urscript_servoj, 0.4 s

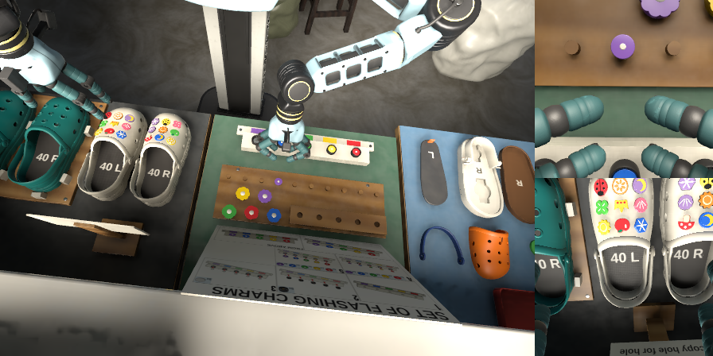R joints 106 51 -92 103 -78 98 142, 465 -211 240, 0 0 -100, 0 100 0, 112, tips 19 -66 131, 19 66 131, -19 66 131, -19 -66 131. L joints 84 66 -106 130 -126 70 -14, 420 220 49, 33 2 -94, 5 -100 0, 23, tips 19 19 109, 19 -19 109, -19 -19 109, -19 19 109. Torso joints 636. Base. Camera 735 189 710, -36 0 -93, -15 99 6
servoj([1.8460, 0.8916, -1.6110, 1.7934, -1.3637, 1.7019, 2.4829]) # right
rq_move(0) # right
set_thumb([0.019, -0.066, 0.131]) # right
set_index([0.019, 0.066, 0.131]) # right
set_middle([-0.019, 0.066, 0.131]) # right
set_ring([-0.019, -0.066, 0.131]) # right
servoj([1.4648, 1.1440, -1.8508, 2.2768, -2.2009, 1.2200, -0.2440]) # left
rq_move(203) # left
set_thumb([0.019, 0.019, 0.109]) # left
set_index([0.019, -0.019, 0.109]) # left
set_middle([-0.019, -0.019, 0.109]) # left
set_ring([-0.019, 0.019, 0.109]) # left
set_torso([0.636])
set_base([0.000, 0.000, 0.0000])

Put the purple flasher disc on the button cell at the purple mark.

servoj([1.8464, 0.8927, -1.6106, 1.7952, -1.3629, 1.7021, 2.4836]) # right
servoj([1.4527, 1.0082, -1.8082, 1.9937, -2.1095, 1.1445, -0.3845]) # left
rq_move(204) # left
set_index([0.019, -0.020, 0.109]) # left
set_middle([-0.019, -0.020, 0.109]) # left
set_ring([-0.019, 0.020, 0.109]) # left
set_base([0.000, 0.000, -0.0002])
